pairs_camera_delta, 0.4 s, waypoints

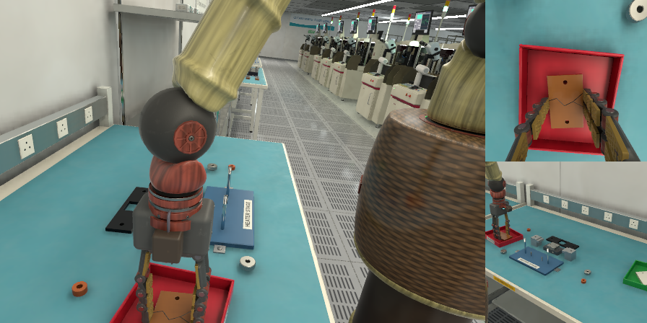R -101 215 451, -11 92 38, 99 11 2, 56. Camera 1257, 11 -92 -38

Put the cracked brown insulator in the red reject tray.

position x=+0 y=+0 z=+0 grip=+12
